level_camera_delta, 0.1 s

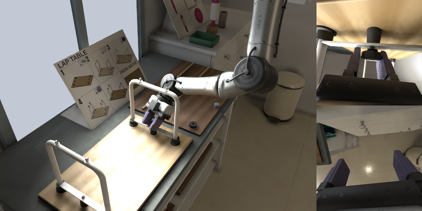R 570 540 1520, -38 91 20, 46 0 89, 94. L -26 690 804, -50 75 -42, 63 -1 -77, 37. Base. Camera 760, 0 60 80, 100 -1 0

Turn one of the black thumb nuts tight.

R499500500 L498498493500500501499 B500500500
